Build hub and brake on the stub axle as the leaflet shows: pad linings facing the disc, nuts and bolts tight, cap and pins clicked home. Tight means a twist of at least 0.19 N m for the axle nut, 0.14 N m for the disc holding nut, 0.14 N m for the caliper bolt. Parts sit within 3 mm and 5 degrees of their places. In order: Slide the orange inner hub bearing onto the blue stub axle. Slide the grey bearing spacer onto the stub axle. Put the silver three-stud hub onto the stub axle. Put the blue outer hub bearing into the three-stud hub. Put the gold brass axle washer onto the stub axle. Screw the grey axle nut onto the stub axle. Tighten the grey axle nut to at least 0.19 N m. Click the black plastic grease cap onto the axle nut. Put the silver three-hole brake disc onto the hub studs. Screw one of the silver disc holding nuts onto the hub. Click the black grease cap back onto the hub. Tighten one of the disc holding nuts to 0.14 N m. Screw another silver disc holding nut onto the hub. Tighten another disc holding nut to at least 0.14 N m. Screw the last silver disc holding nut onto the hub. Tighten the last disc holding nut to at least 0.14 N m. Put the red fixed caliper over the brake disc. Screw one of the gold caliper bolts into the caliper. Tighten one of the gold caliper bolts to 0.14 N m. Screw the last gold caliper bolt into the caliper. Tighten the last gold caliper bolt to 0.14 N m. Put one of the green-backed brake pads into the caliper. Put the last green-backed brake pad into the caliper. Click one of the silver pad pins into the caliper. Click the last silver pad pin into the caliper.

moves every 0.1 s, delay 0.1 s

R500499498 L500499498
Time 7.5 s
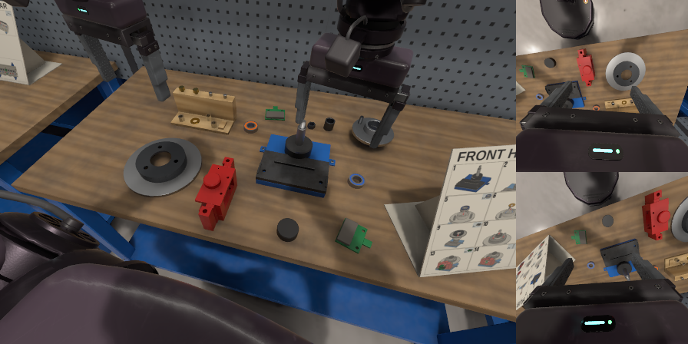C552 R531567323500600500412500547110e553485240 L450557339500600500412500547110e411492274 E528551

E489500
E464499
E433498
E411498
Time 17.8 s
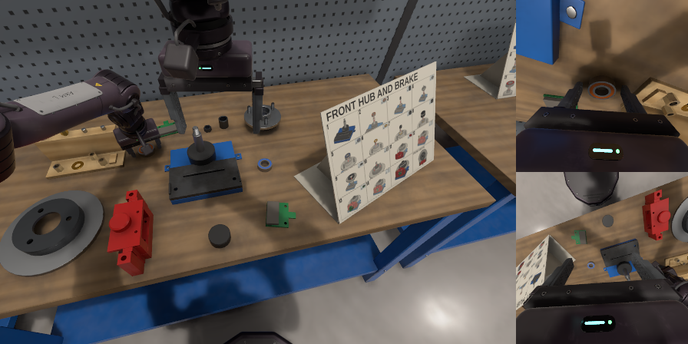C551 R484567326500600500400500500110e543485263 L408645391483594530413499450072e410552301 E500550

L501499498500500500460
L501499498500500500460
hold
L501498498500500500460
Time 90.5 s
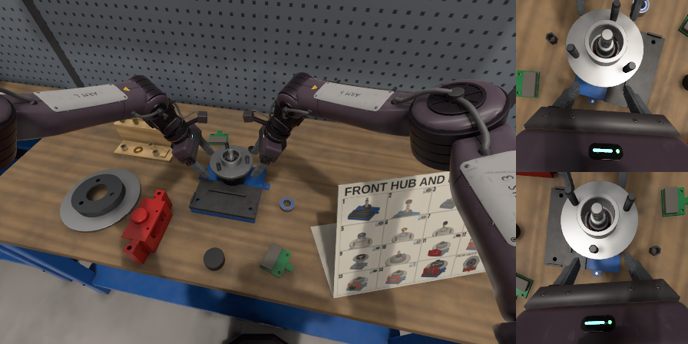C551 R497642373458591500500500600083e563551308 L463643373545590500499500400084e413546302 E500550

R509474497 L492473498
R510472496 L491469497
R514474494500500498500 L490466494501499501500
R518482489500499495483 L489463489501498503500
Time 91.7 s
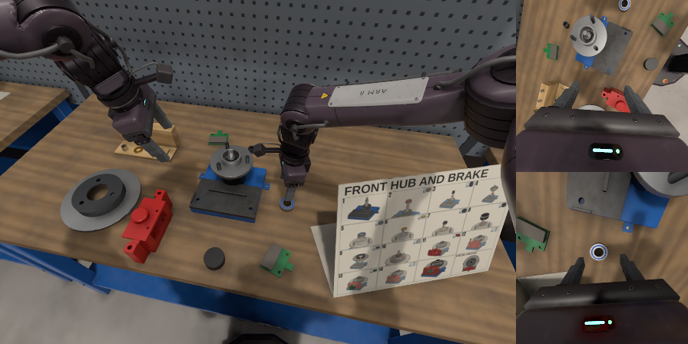C551 R522647350498600500490500600066e572541306 L447591345518596520515517403084e388518271 E500550

R502509498500500499500 L489458464505493509500e498481475
R501502499 L491464469504494508500e501480476
L493473477503496506500e504483483
L496482485501497504500e503490491
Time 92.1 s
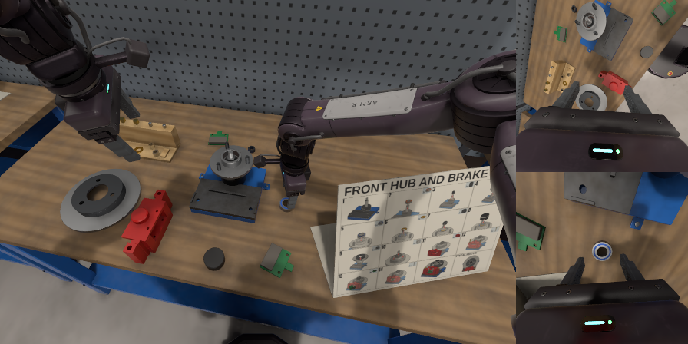C551 R523651350500600500490500600066e571542307 L442574331503596529521527406084e387511259 E500550

L499491492e503495498
L501498498500500501500e503497501
L501500499
L501499498
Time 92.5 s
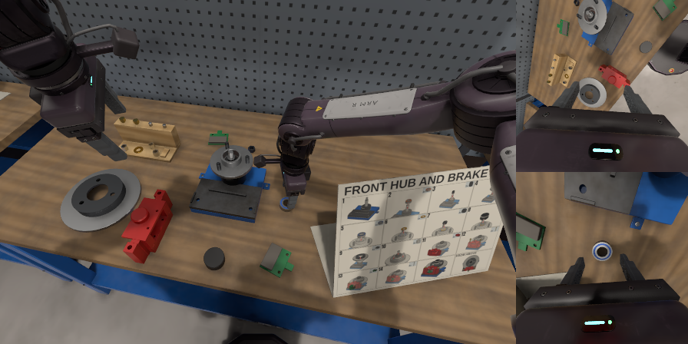C551 R523651350500600500490500600066e571542307 L441571328500596529522529407084e387509258 E500550

hold
hold
R502499498 L502499499
L504499499
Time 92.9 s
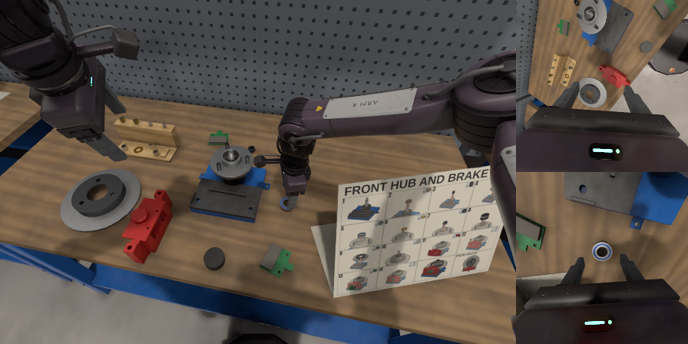C551 R523651350500600500490500600066e571542307 L441571328500596529521529407084e387509258 E500550

R502499499
hold
hold
hold
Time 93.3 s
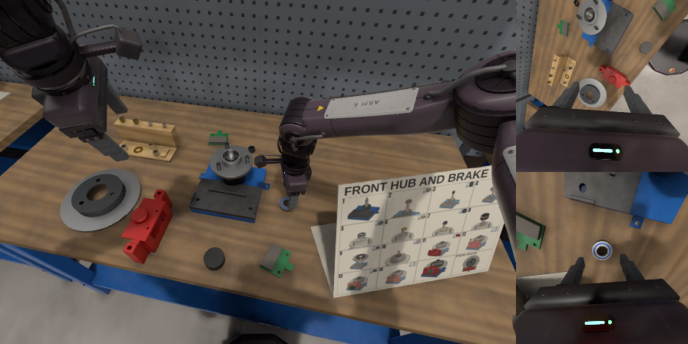C551 R523651349500600500490500600066e571542307 L442571328500596529521529407084e387509258 E500550

R501507499
R500514499
R500519499
R500521500500500500500e495518503
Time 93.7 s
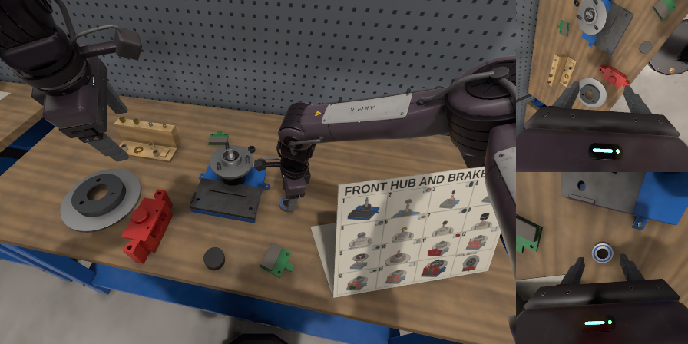C551 R523656350500600500490500600066e570545307 L442571328500596529521529407084e387509258 E500550

R501518499e498520502
R501512498e498514501
R501505499e498507501
Re498503501
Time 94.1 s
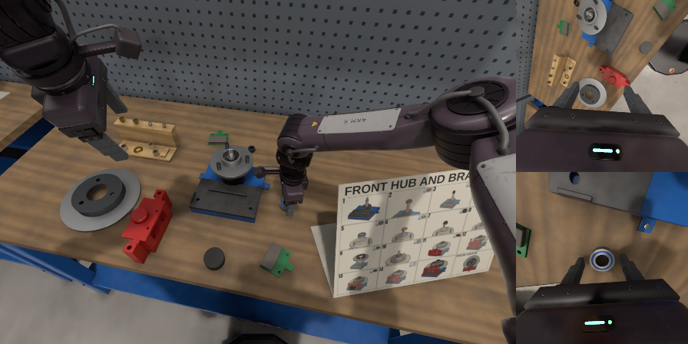C551 R523662350500600500490500600066e569551308 L442571328500596529521529407084e387509258 E500550

hold
R501500498500500500460
R501500499500500500460
R501499499500500500460
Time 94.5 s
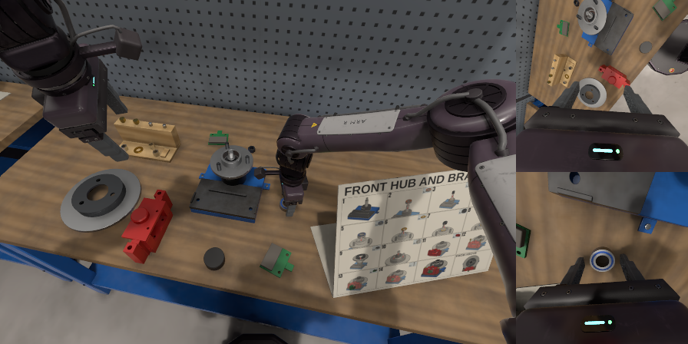C551 R523663350500600500490500600066e569551308 L442571328500596529521529407084e387509258 E500550

hold
hold
R501499499500500500460
R501499499500500500490
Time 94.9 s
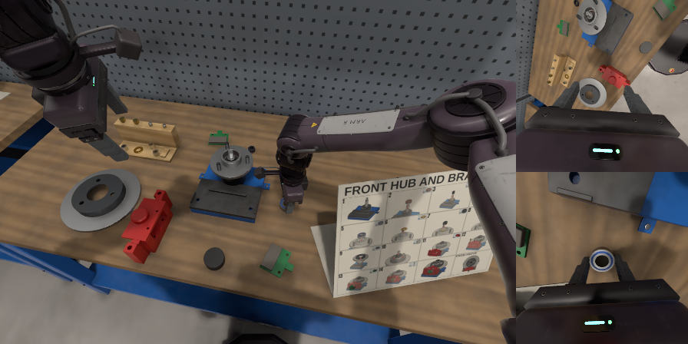C551 R523662350500600500490500600046e569551308 L442571328500596529521528407084e387509258 E500550

R501499499500500500490
R501499499500500500490
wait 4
R501491498
R501482498
R501470499
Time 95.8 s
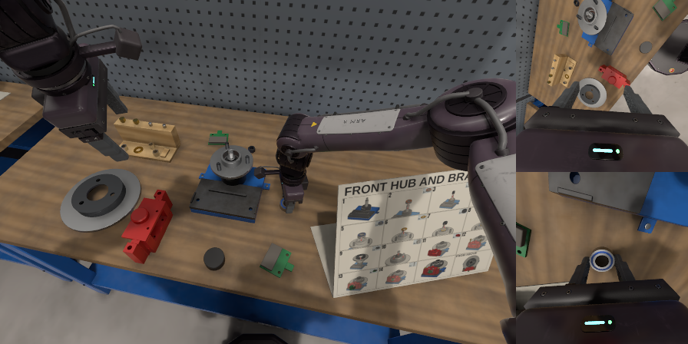C551 R523660349500600500490500599046e570549307 L442571328500596529521528407084e387509258 E500550

R500460499
R501450499
R501445499
R501443499
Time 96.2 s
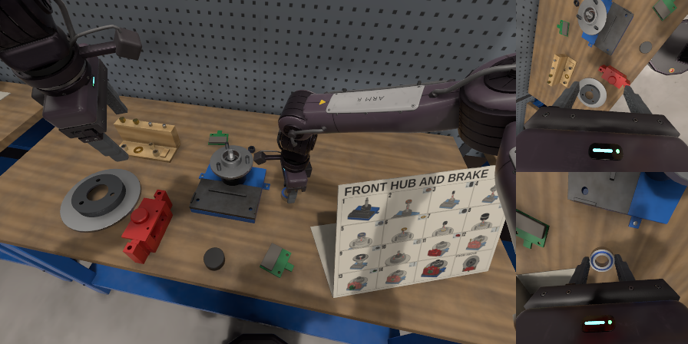C551 R523641350500600500490500599046e574537305 L442571328500596529521529407084e387509258 E500550

R501444499
R501450499
R500458498
R500470499
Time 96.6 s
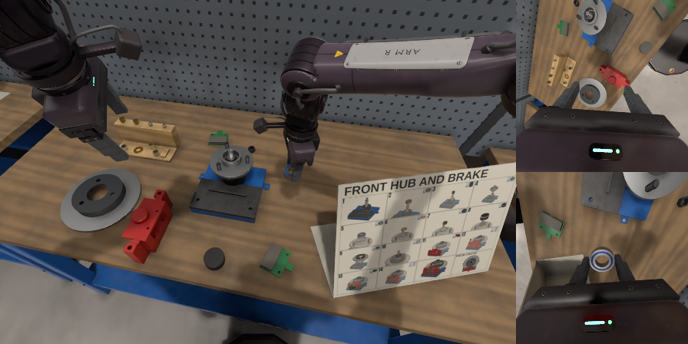C551 R523619350500600500490500600046e576526301 L442571328500596529521529407084e387509258 E500550

R501480499e495487496
R501490499e495491497
hold
hold
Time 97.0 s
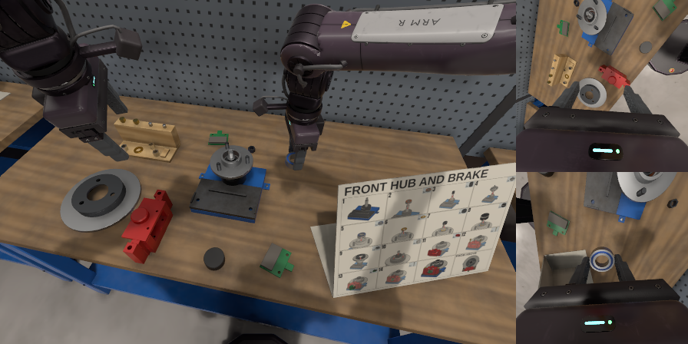C551 R523611350500600500490500600046e575522300 L442571328500596529521528407084e387509258 E500550

R501499499
hold
B501505500
B503514500
B504524500
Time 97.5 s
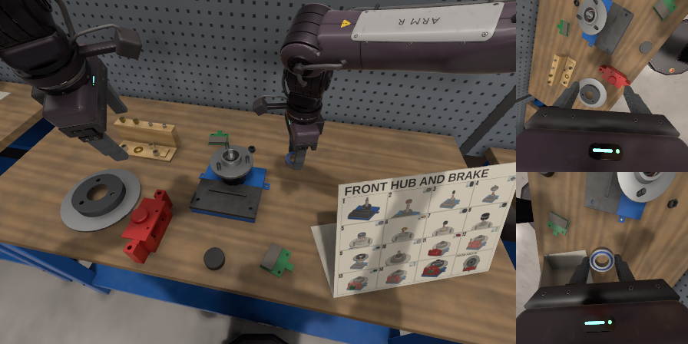C551 R522611350500600500490500599046e573522300 L442571328500596529521529407084e385509258 E500550

B506532500
B508540500
B509547500
B510553500
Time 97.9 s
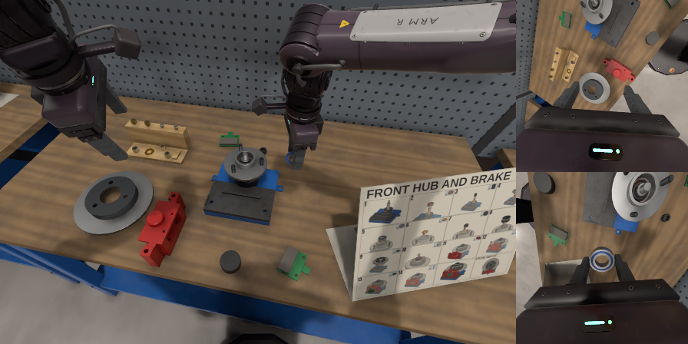C551 R522611350500600500490500599046e571522300 L441571328500596529522529407084e384509259 E500550

B510556500
B510557500
B511557501
B511556501
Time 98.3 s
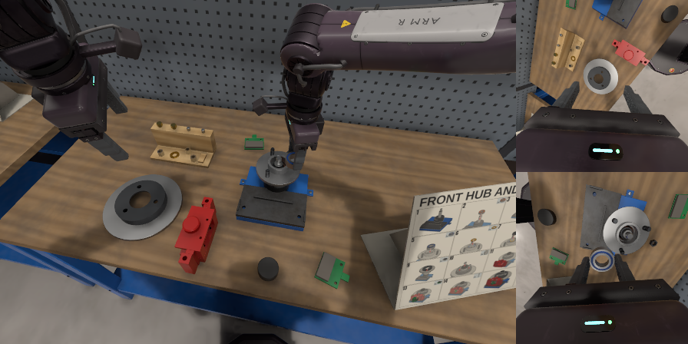C551 R523611350500600500490501599046e572522300 L442571328500596529521529407084e384509258 E500550

B510553500
B509548500
B508541500
B506534500
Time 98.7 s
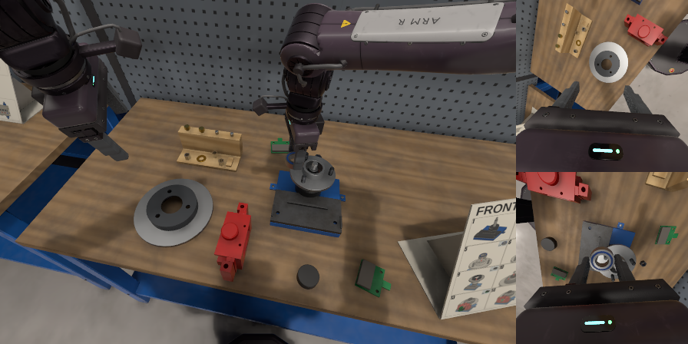C551 R523611350501600499490501599046e574522300 L442571328500596529522528407084e387509258 E500550

B504526500
B503516500
B502506500
hold
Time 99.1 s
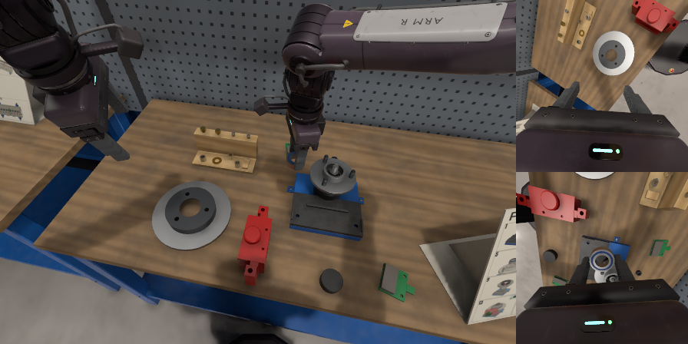C551 R524611350501600500490500600046e577522299 L443571328500596529522528407084e389509258 E500550

hold
hold
hold
hold
